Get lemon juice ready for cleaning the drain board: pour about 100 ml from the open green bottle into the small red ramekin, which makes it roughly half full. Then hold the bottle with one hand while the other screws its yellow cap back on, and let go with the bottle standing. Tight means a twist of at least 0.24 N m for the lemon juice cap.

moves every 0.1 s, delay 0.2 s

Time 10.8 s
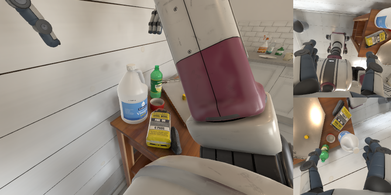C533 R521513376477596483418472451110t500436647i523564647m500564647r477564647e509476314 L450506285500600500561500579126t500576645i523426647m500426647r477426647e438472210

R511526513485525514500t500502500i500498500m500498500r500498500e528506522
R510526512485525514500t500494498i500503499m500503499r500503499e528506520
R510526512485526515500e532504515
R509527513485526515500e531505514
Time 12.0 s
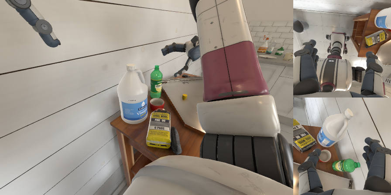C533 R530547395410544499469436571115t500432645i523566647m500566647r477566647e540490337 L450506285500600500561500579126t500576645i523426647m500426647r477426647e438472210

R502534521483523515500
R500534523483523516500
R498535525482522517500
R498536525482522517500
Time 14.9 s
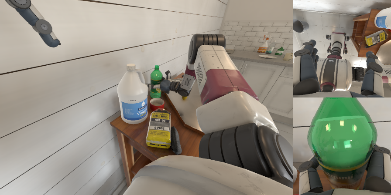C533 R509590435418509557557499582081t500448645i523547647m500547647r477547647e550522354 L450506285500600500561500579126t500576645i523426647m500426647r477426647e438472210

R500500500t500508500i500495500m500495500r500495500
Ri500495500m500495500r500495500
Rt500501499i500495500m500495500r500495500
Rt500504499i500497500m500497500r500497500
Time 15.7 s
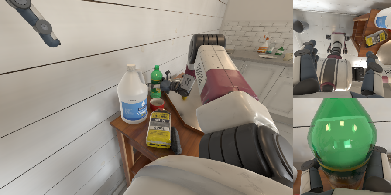C533 R509590435418509557557499582058t500462644i523537646m500537646r477537646e550522354 L450506285500600500561500579126t500576645i523426647m500426647r477426647e438472210

Rt500526492i500485497m500485497r500485497
Rt500522493i500488498m500488498
R500500500t500523493i500486498m500485498r500484497
Rm500486498r500484497
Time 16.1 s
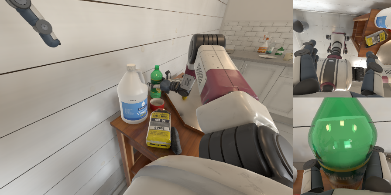C533 R509590435418509557557499582039t500473642i523529645m500529645r477530645e550522354 L450506285500600500561500579126t500576645i523426647m500426647r477426647e438472210

hold
hold
R500494500
R500487500
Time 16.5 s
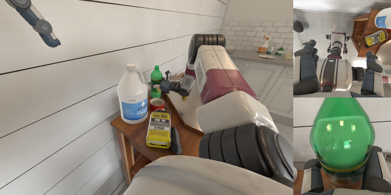C533 R509590435418509557557499582034t500475642i523526645m500527645r477528645e549522354 L450506285500600500561500579126t500576645i523426647m500426647r477426647e438472210

R499474500
R500464499
R503460495501502497500
R507465491503506493500
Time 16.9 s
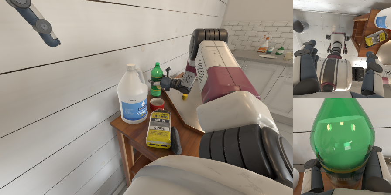C533 R509584435418509557557499582034t500475642i523526645m500527645r477528645e549518353 L451506285500600500561500579126t500576645i523426647m500426647r477426647e438471209

R512480486505509489500
R516494482506511487500
R518502480506513485500
R518503481506513485500
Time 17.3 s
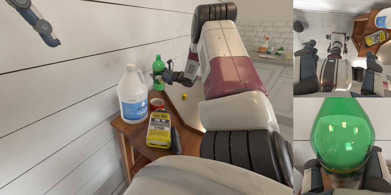C533 R514573430427514567565486574034t500475642i523525645m500526645r477528645e545501345 L450506285500600500561500579126t500576645i523426647m500426647r477426647e438472210

R517504480506513485500
R517505480507512485500
R517505481507512485500
R517505481506513485500
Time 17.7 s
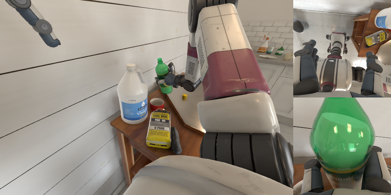C533 R522576422445520581573465558034t500475642i523525645m500526645r477528645e538494341 L450506285500600500561500579126t500576645i523426647m500426647r477426647e438472210

R517505480506513485500
R517506480506513485500
R516506481506513485500
R515505483505512486500e474506500
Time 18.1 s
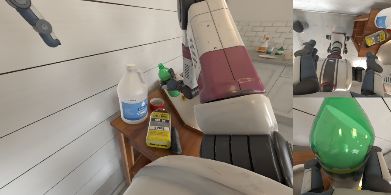C533 R529578415463520591574447542034t500474642i523525645m500526645r477527645e532492339 L450506285500600500561500579126t500576645i523426647m500426647r477426647e438472210

R512504486504509488500
R508502490502506492500
R505500495501503496500t500523493i500489498m500488498
R502499498
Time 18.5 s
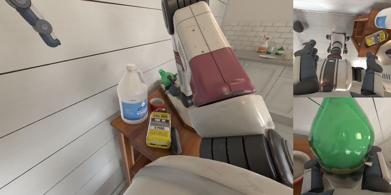C533 R535580409481518597568432526034t500474642i523525645m500526645r477527645e523495340 L450506285500600500561500579126t500576645i523426647m500426647r477426647e438471210

R500499499499500499500
hold
Rm500488497r500486497
hold
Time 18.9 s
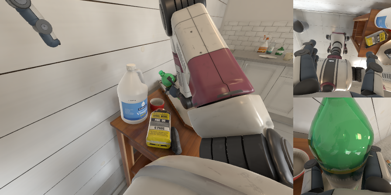C533 R536581408483517597567430524033t500474642i523523645m500525645r477526645e522496340 L450506285500600500561500579126t500576645i523426647m500426647r477426647e438471210

R500498499498500499500
hold
hold
hold
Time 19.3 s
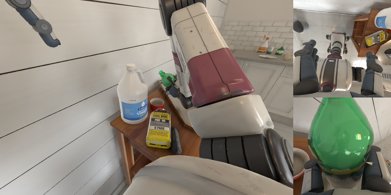C533 R536581408483518597567430525033t500474642i523523645m500524645r477526645e521495340 L450506285500600500561500579126t500576645i523426647m500426647r477426647e438471210

R501501500499500497500
R502504500499500494500
R507509500500500490500
R512513500501500486500
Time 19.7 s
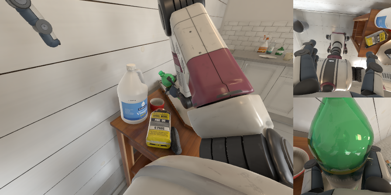C533 R537581409483519597565429525033t500474642i523523645m500524645r477526645e521496340 L450506285500600500561500579126t500576645i523426647m500426647r477426647e438472210

R517515501501500483500
R518515501501500483500
R517512501501500484500
R515509501501500486500
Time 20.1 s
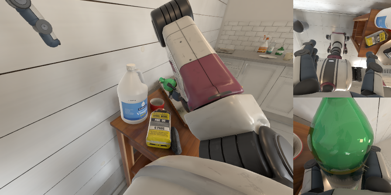C533 R542588409487520597550416523033t500474643i523523645m500524645r477526645e517503344 L450506285500600500561500579126t500576645i523426647m500426647r477426647e438471210

R511504500500500491500
R507501499500500495500
R503500499499500497500
R501500499499500497500
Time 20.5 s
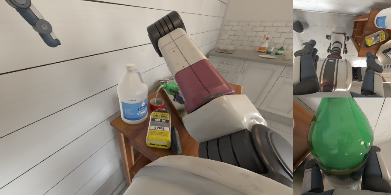C533 R548591410490519598535409521032t500474643i523523645m500524645r477525645e515511348 L450506285500600500561500579126t500576645i523426647m500426647r477426647e438471209

R500500500499500497500
R500500499499500497500
R501500499500500497500
R501500499500500497500
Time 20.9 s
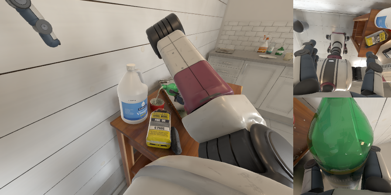C533 R549592410491519598532408521032t500474643i523523645m500524645r477525645e515512348 L450506285500600500561500579126t500576645i523426647m500426647r477426647e438471210

hold
R500499499499500498500
R500499499499500498500
R500500499499500498500
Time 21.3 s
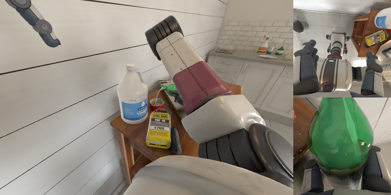C533 R549593410491519598529407521032t500474643i523523645m500524645r477525645e514513348 L450506285500600500561500579126t500576645i523426647m500426647r477426647e438471210

hold
R500499499499500498500
R500499499
R500499499500500498500
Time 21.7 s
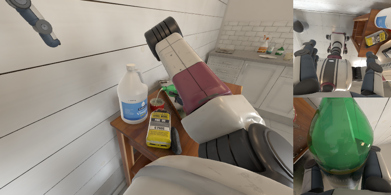C533 R549593410492519598527406521032t500474643i523523645m500524645r477525645e513514348 L450506285500600500561500579126t500576645i523426647m500426647r477426647e438471210

R501500499
R500500499499500498500
R500498499
R500497499499500498500
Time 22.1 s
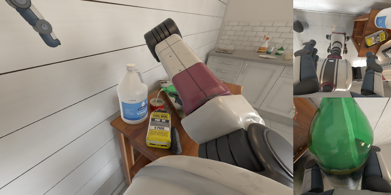C533 R549594410492519598526406520032t500474643i523523645m500524645r477525645e513515349 L450506285500600500561500579126t500576645i523426647m500426647r477426647e438471210

R500497499
R500497500
R500497500500500499500
R500497499500500498500
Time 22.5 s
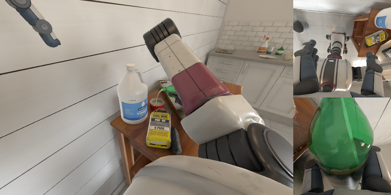C533 R549594410492519598524405520032t500474643i523523645m500524645r477525645e513515348 L450506285500600500561500579126t500576645i523426647m500426647r477426647e438472210

hold
R500497499
R500497500499500499500
R500497500499500498500
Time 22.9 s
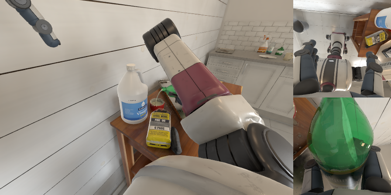C533 R549593410493518598523405520032t500474643i523523645m500524645r477525645e512515348 L450506285500600500561500579126t500576645i523426647m500426647r477426647e438471210

hold
hold
R500497499
R500497499499500498500
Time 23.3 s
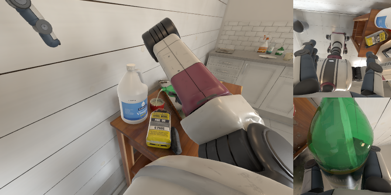C533 R549593410493519598522405520032t500474643i523523645m500524645r477525645e512515348 L450506285500600500561500579126t500576645i523426647m500426647r477426647e438471210

hold
R500498499
R501498499500500499500
R500497499
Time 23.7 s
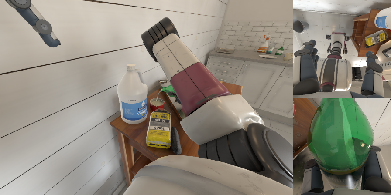C533 R549593410493519598521404520032t500474643i523523645m500524645r477525645e511514348 L450506285500600500561500579126t500576645i523426647m500426647r477426647e438472210

R500497499499500498500
hold
hold
hold
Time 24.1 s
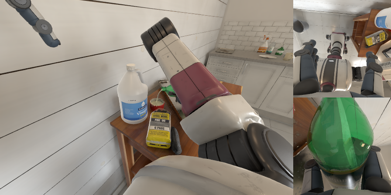C533 R549592410493519598520404520032t500474643i523523645m500524645r477525645e511514348 L450506285500600500561500579126t500576645i523426647m500426647r477426647e438471210

R498501499499500503500
R494503498499500507500
R488497498498500512500
R483488497497500516500
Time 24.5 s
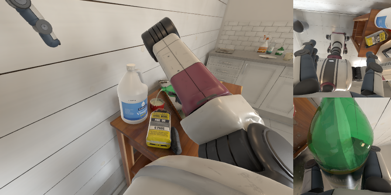C533 R549593410493519598523405520032t500474643i523523645m500524645r477525645e511514348 L450506285500600500561500579126t500576645i523426647m500426647r477426647e438472210

R482484497496500518500
R484484497497500518500
R488485498497500514500
R493487498498500510500
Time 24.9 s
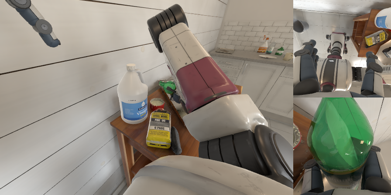C533 R541588409488519597548415523032t500474643i523523645m500524645r477525645e517505345 L450506285500600500561500579126t500576645i523426647m500426647r477426647e438472210

R496491499
R499496499499500501500
hold
hold
